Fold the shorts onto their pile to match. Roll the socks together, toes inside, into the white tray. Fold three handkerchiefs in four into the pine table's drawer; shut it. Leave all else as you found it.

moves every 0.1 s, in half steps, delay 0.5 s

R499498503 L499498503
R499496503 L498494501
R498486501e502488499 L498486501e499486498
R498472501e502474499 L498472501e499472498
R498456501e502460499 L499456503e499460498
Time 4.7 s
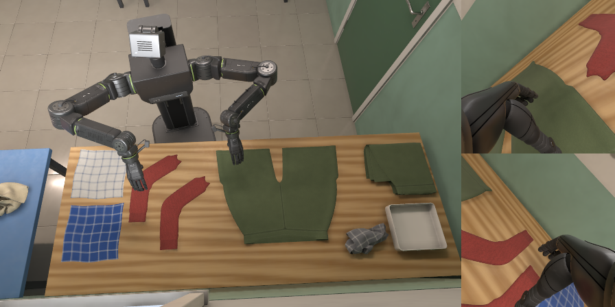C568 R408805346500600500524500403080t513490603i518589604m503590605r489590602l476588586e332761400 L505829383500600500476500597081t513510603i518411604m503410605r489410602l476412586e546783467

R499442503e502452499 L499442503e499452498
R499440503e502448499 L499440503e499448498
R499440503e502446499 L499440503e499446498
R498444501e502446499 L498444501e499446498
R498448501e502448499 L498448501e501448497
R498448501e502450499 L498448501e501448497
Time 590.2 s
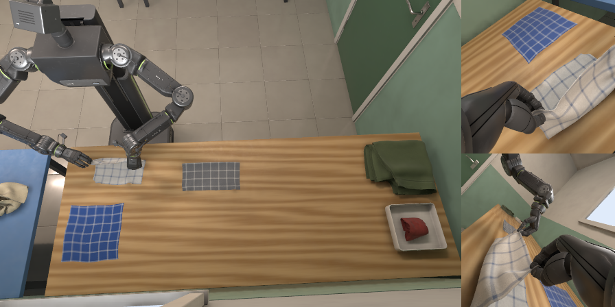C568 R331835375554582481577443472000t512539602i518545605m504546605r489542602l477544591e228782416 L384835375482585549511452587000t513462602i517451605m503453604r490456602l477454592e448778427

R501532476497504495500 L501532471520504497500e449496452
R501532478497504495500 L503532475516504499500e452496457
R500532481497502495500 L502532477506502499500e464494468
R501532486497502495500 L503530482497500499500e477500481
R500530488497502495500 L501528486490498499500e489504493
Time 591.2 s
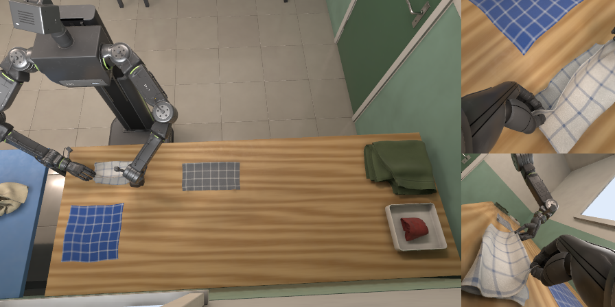C568 R333847364558578477572437471000t512539602i518545605m504546605r489542602l477544591e237786410 L385847363486569571516431571000t513462602i517451605m503453604r490456602l477454592e433775410

hold
hold
hold
R499498503
hold
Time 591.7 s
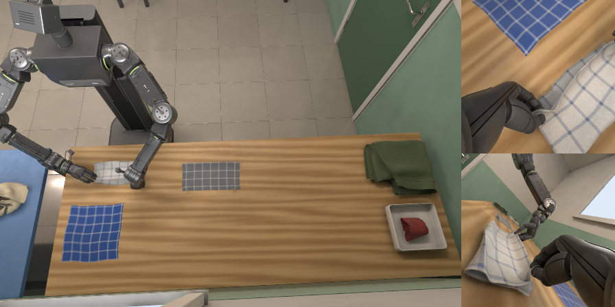C568 R333850362559577476571436471000t512539602i518545605m504546605r489542602l477544591e239788410 L385850361485572567515434574000t513462602i517451605m503453604r490456602l477454592e432776409

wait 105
R500502500 L500502500497500499500
R501506497 L499506498494498501500
R501510497 L500510496491498501500
R501512497 L500510496491498501500
R501512497 L500510496491498501500
R499510498 L501508497493498500500
hold
L500502500
hold
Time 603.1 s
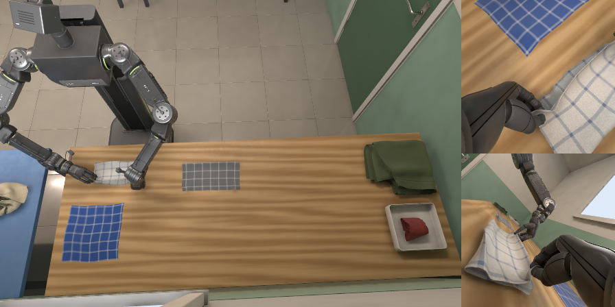C568 R333852362559577476571436471000t512539602i518545605m504546605r489542602l477544591e240789409 L385852360484575565514437576000t513462602i517452605m503453604r490456602l477454592e433777410

hold
hold
hold
hold
hold
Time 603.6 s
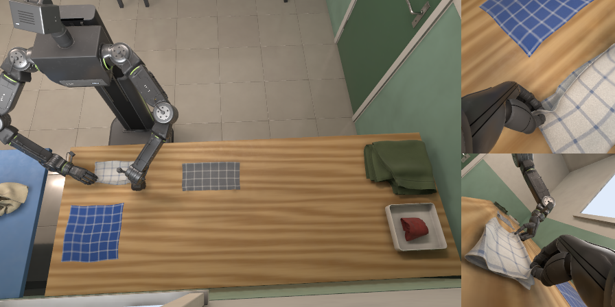C568 R333853361559577476571436471000t512539602i518545605m504546605r489542602l477544591e241789409 L386853359484577562514440579000t513462602i517452605m503453604r490456602l477454592e433777411

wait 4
R503496501 L500498500493498500500
R504494500502500503500t502505498i499496498m500499499r500502500l500501501 L499498498488498500500
R506492499501500506500t501497501i500501500m500502500r500506500l499505501 L499498498481496500500t501496499i500505498m500501500r500499500l500499500
R506490499502500508500t501491502i500504501m500503501r500508500l499505500 L501498497477496500500t500505501i500501500m500498501r500495500l500495500
R506488499504500510500t501486502i500507501m500506501r500508500l500507500 L501498497474494500500t500510502i500498500m500496501r500493500
R506488499504500510500t501489502i500505501m500503501r500504500 L500498496472494501500t500511502i500497500l500494500
R506490499504500510500t500491501i500506500m500506500r500506500l500507500 L500500496473494502500t500510502i500495501m500495501r500494500l500494500
R503492498504500510500t500498500i500502500m500502500r500503500l500504500 L500500496475494501500t500505500i500497500m500498500r500497500
R501492497504500510500t500496500i500504500m500505500r500506500l500506500 L500498496477496500500t500505500i500495500m500496500r500495500l500495500
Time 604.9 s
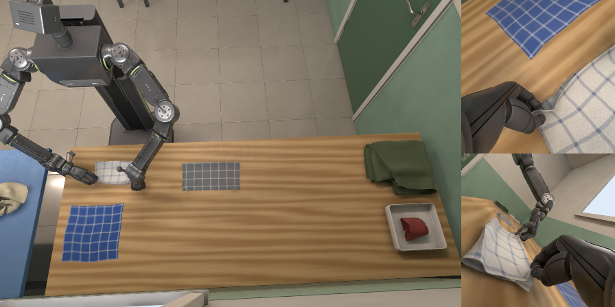C568 R333852361557579477573438471000t512536603i518547605m504548605r489546602l476547592e241788408 L385854358483582554512447584000t512462602i518451605m503453604r490455602l477453592e436777412

R496494498505500511500t500499500i500501500m500502500r500502500l500503500 L500496496478496499500t500502500i500498500m500498500r500498500l500498500
R492494498504500510500t500496500i500504500m500505500r500505500l500505500 L500496496479496501500t500505500i500495500m500494500r500495500l500495500
R489496497505500511500t500498500i500502500m500501500r500502500l500502500 L498498497479496501500t500503500i500498500m500497500r500497500l500497500
R486496499504500510500t500495500i500505500m500504500r500505500l500505500 L498498497480496503500t500506500i500494500m500494500r500494500l500494500
R483496499505500511500t500498500i500502500m500501500r500501500l500501500 L501498497481496500500t500502500i500498500m500498500r500498500l500498500e508500509
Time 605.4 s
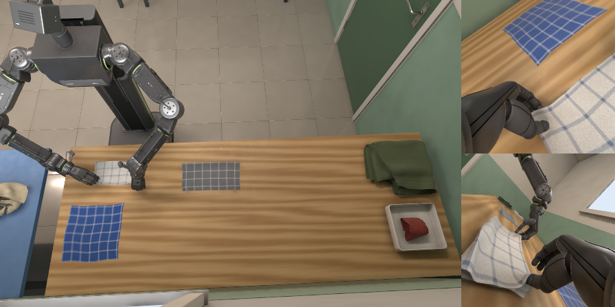C568 R334851360552583479577444469016t512525605i518554605m504553605r489553602l477555592e241786407 L385854357481590539509462592014t512474604i518448605m503447605r490447602l477445592e439776416

R483494499504500510500t500495500i500505500m500505500r500504500l500504500 L501496497481496500500t500506500i500494500m500494500r500494500l500494499
R483494499504500510500t500499500i500501500m500502500r500501500l500501500 L500496496483496499500t500502500i500498500m500498500r500498500l500498499
R482492502504504510500t500496500i500504500m500504500r500504500l500504500 L500494496485496498500t500505500i500495500m500495500r500495500l500495500
R482490502506508510500t500498500i500501500m500501500r500502500l500502500 L499488494487498494500t500502500i500498500m500498500r500498500l500498500
R480482505507510512500t500497500i500503500m500503500r500503500l500503500 L500480493488498488500t500504500i500497500m500497500r500497500l500497500
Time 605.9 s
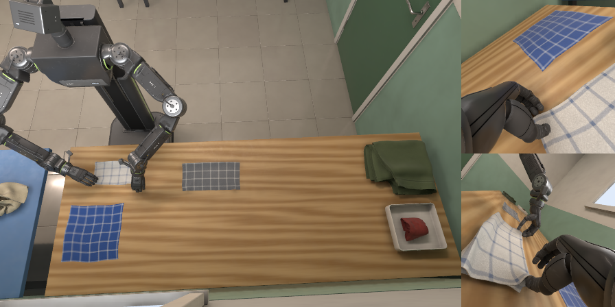C568 R332850359546587482581451468025t512520605i518558606m504558605r489559602l477561592e241782405 L385854355480595524506477597026t512480604i518442605m503441605r490441602l477439592e442777419

R480476505507512512500i500501500 L502472492489498486500i500498500
R476470507506512513500t500497500i500503500m500503500r500502500l500503500 L502462492489498486500i500498500r500498500l500498500
R477464509505514511500i500502500 L505456492489500486500t501502500i500498500m500498500l500498500
R476460510505514511500i500502500m500502500r500502500 L505452492490500487500m500499500
R477460512506512510500t501498500i500502500r500502500l500502500 L506450491492500486500m500498500r500499500l500499500
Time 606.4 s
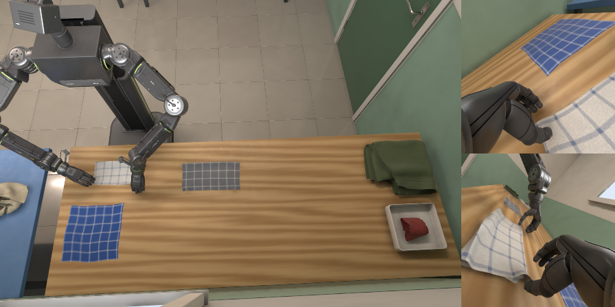C568 R328849359539591484583458464033t512517605i518562606m504562605r489563602l476564592e239778404 L386853353482598513503488599036t512485604i518436605m503436605r490436602l477434592e443777421

R479462511506510510500m500502500r500502500 L505452492493500488500t500501500i500499500m500499500r500499500
R482466509505510509500t500498500i500502500r500502500 L505456492493500488500t500501500i500499500m500499500r500498500l500499500
R484470508504508507500t500498500m500502500r500502500l501501500 L503464493494498490500
R488476507503506505500 L502470496495498491500t500501500i500499500r500499500
R491484505502504503500 L502480499
